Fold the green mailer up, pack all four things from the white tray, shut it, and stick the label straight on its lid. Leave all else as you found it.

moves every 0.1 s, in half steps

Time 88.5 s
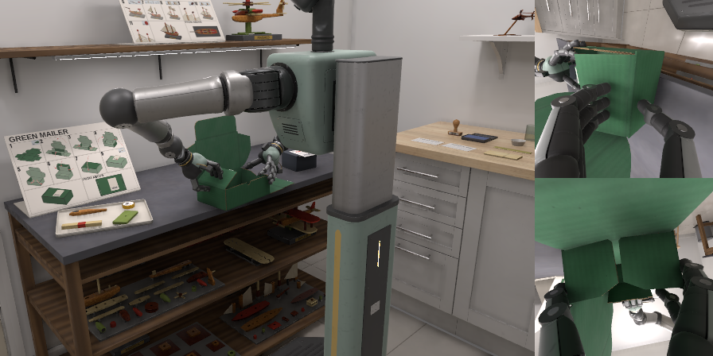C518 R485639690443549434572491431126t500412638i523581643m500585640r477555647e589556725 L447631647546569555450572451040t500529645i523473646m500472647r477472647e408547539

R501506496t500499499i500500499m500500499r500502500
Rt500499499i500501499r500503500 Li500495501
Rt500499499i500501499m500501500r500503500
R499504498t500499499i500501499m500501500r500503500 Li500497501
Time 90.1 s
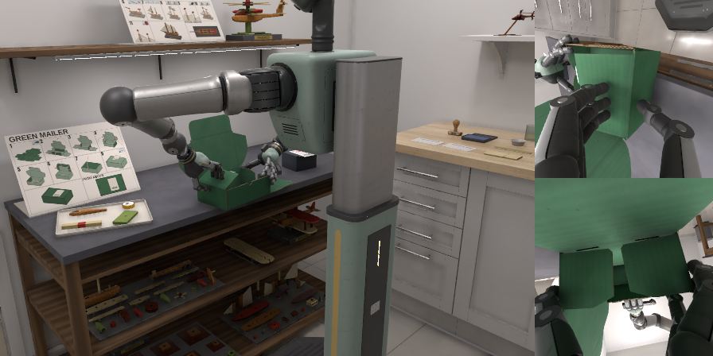C518 R484640690443549434572491431126t500406632i523589636m500595633r477569648e588557724 L447632648540577549446563445036t500528645i523471647m500474647r477474647e407545545

Ri500499501 L510514508462496537500e488462617
Rt500504503m500496503r500499500 L510514506461496538500i500502500m500502500r500501500e498460635
Rt500504503i500499501r500498500e494496502 L508514506461498538500t500494498i500504499m500504499r500503499e512464650
Rt500505503i500498501r500498500 L508516506462498535500i500503499
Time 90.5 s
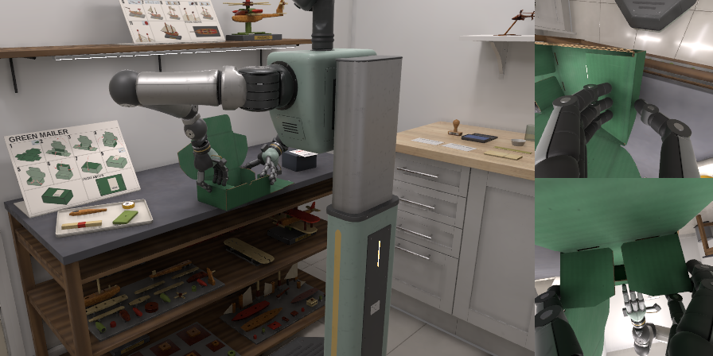C518 R484640690443549434572491431126t500407633i523588637m500594634r477568648e588557725 L449635649516596524435528430030t500524645i523474647m500476647r477477646e406537572

Rt500505503m500496503r500498500 L505518505465496532500t500495499
Rt500504502 L504520505468498527500t500498500r500501500
Rt500502502m500496502r500501500 L503524503468500521500t500501500m500501500r500499500
L502528501473500516500t500503501i500500501m500499501r500498501
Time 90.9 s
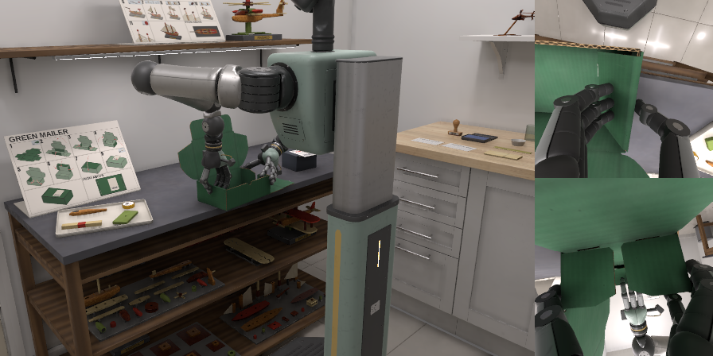C518 R484640690443549434572491431126t500408633i523587638m500593634r477566648e588557725 L449639650495600500433497426026t500522644i523476646m500478646r477479646e414534598

Rm500497502r500501500 L502528499480498510500t500503501
Rm500498501 L501528496487498506500t500503501r500498501
Rt500501501i500501500r500500499 L498526494
Rr500501499 L498524494499500498500i500501500
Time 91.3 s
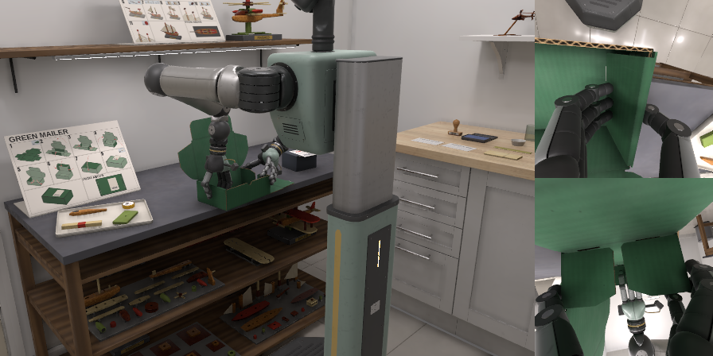C518 R485640690443549434572491431126t500407633i523587638m500592635r477567648e588557725 L449644651490599490434486426031t500525645i523476647m500477647r477477647e419537606

Rt500501500 L501518496
Rt500501500 L501510496501500498500t500496500
Lt500495500
Rt500500501i500501499r500501499 L499502496501500498500t500495500
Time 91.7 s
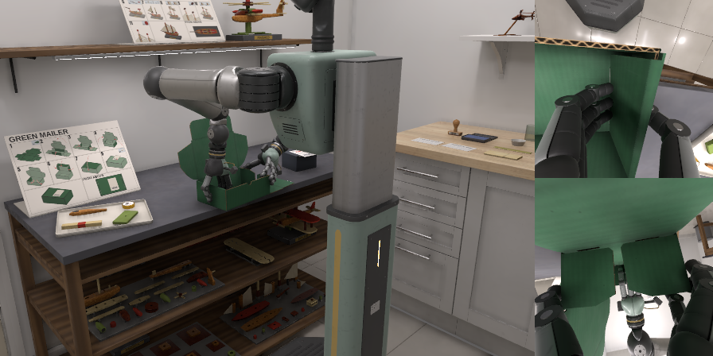C518 R484640690443549434572491431126t500407633i523588638m500592635r477568647e588557725 L449647650491599491434487426029t500523645i523476647m500477647r477476647e419539606

Rm500499501 L499500496t500499500m500501500r500501500
Rt500500501 L499500496502500499500t500491497i500506499m500506499r500506499
Rr500501500 L499500496503500497500t500482493i500511497m500512497r500511497
Rt500501500 L498498494507500494500t500475488i500515495m500515495r500514495
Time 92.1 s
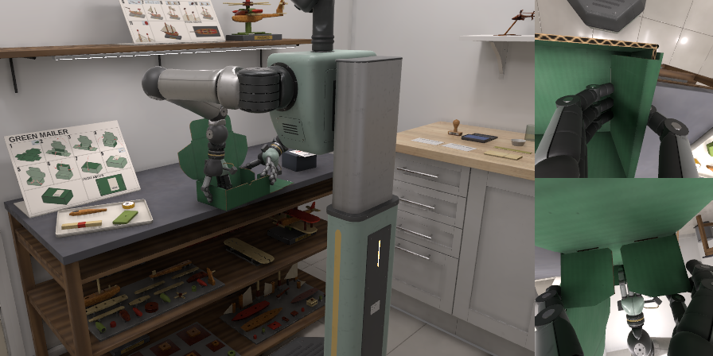C518 R484640690443549434572491431126t500405633i523588637m500593634r477569647e588557725 L449647650493599492434490426024t500520645i523478647m500478647r477479646e418539604

L496496493510500491500e480496466
Rm500498501 L496494493513500488500t500477489i500514495m500515495r500513496e475496455
L496492495517500485500t500480491i500513496r500512497
L499492496519500485500t500484493i500511497m500511496r500510497
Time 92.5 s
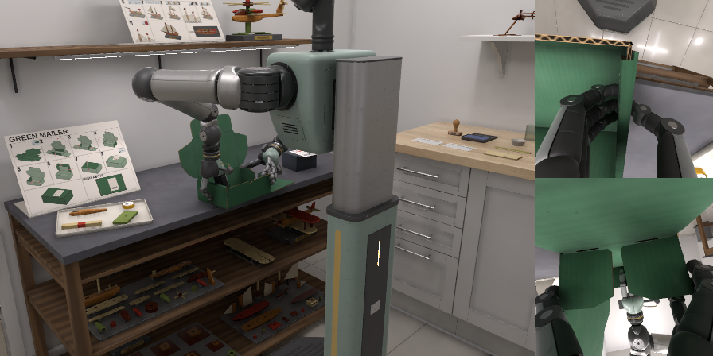C518 R485640691443549434572491431126t500405631i523589637m500594634r477569647e588556725 L448646649501600501433502425005t500510640i523487644m500487644r477487644e412539594

Rt500502502 L499494498519500485500i500509498m500509498r500508498
Rt500503502 L501496498518500483500t500486494m500509497r500508497
Rr500499500 L502496499518500483500i500509497
Rm500498501 L500496500515500488500t500485494m500510496r500509497
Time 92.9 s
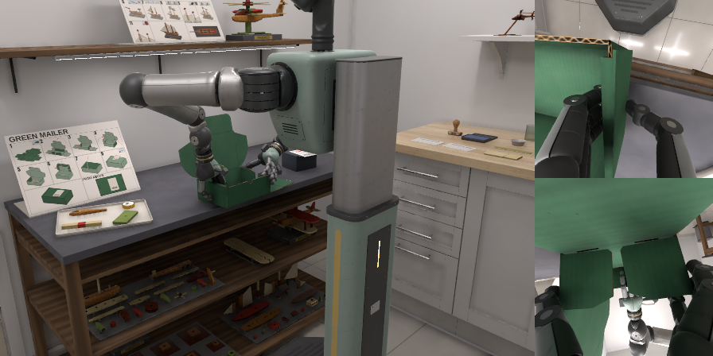C518 R485640691443549434572491431126t500405632i523589637m500593634r477569647e588556725 L447646648513598514435520427004t500509641i523488645m500488645r477488645e408541580

Li500510496
hold
Lr500510496
hold
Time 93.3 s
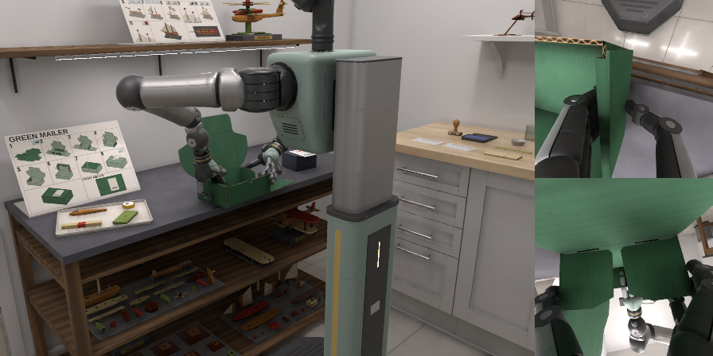C518 R485640691443549434572491431126t500405632i523589637m500593634r477568647e588556725 L447646648515597517435523427004t500509641i523487645m500488645r477488645e407542577

L504498499510502491500t500491497i500508497m500508497r500508497
L501500498523502479500t500495499i500505498m500506498r500506498
L498500494530500473500t500498500i500504498m500505498r500504498
L498500494528500474500t500500501i500504498m500504498r500503498
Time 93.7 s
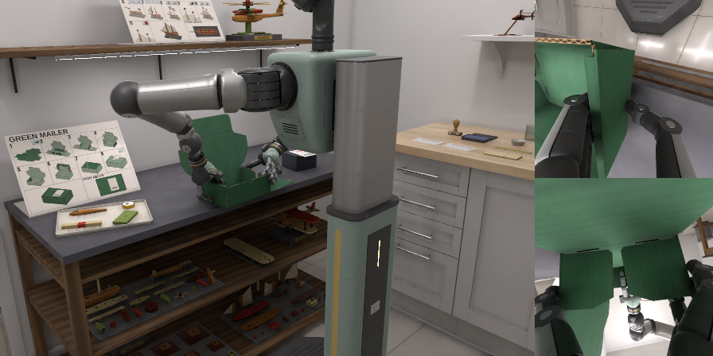C518 R485640691443549434572491431126t500405632i523589637m500593634r477568647e588556725 L447646648527592530439540432005t500509642i523487646m500487646r477487646e406546564

L499502496520500482500t500501501i500504498m500504498r500503498
L499506498i500503499m500503499r500502499e501508481
L500510500503500497500t500500501i500502499m500502499e500502500
L502514499t500500501r500501499
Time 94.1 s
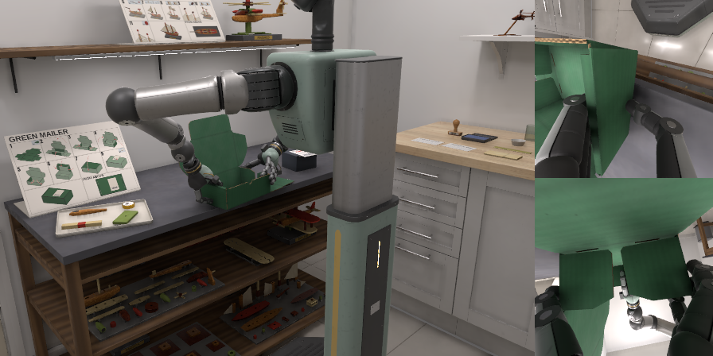C518 R484640690443549434572491431126t500405632i523589637m500593634r477568647e588556725 L447647648534586538442551436007t500511642i523486646m500487646r477487646e406548557

L499516498t500501501
L499520498
L501524498
L501524498t500498500i500501500m500501500r500500501
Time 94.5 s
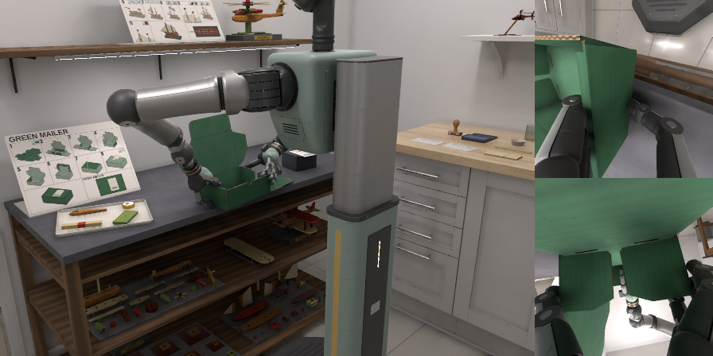C518 R484640690443549434572491431126t500405632i523589637m500592634r477568647e588556725 L447649648534586539443552437009t500512643i523486645m500486646r477486645e406549557

Rm500500501r500501500 L501528496
L501528496
Rt500503502 L501528496
Rt500502502i500499501m500498501r500499500 Lt500499500r500502499
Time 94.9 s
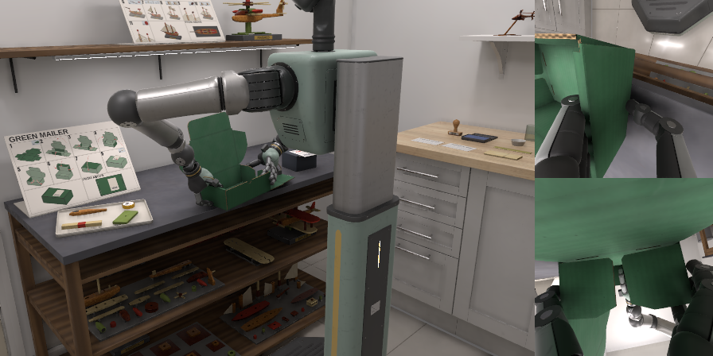C518 R485640690443549434572491431126t500406632i523589637m500593634r477569647e588557725 L447650648534586539442552437009t500511642i523484646m500484646r477484646e406550558

Rt500503502m500497501
Rt500503503i500498501r500497501
Rt500503502i500499501r500499501
Rt500502501m500499500
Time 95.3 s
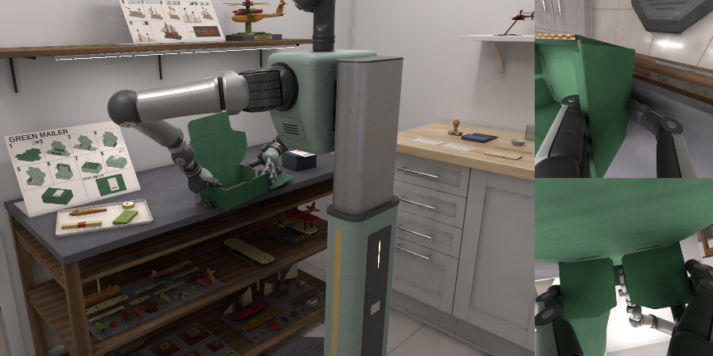C518 R485640690443549434572491431126t500407633i523587638m500592635r477568647e588557725 L447650648534586539442551437009t500511642i523484646m500484646r477484646e406550558

Rt500501501i500501500m500500501r500501500
Rm500500501 L502514493
Rt500499500i500501499 L502498493
Rm500499500 L503486495
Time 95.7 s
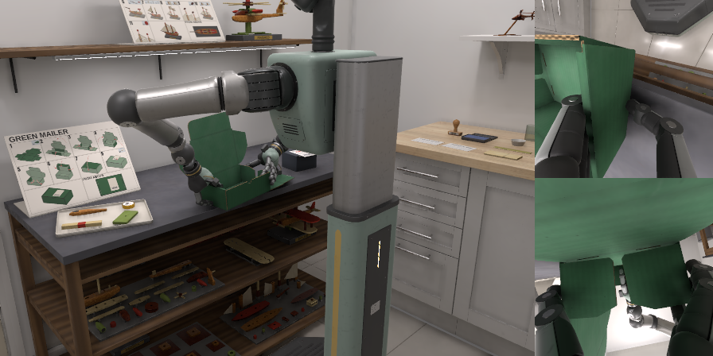C518 R484641690443549434572491431126t500406633i523588638m500593635r477569647e588557725 L447649648534586538442551436010t500512643i523485646m500485646r477485646e406550558

L501480496i500501500m500502500
Rt500501501 L501480498t500497499i500501500
R505498495500502500500 L501490498502504499500t500496499
R507500494500504500500 L500496500502508499500r500501500
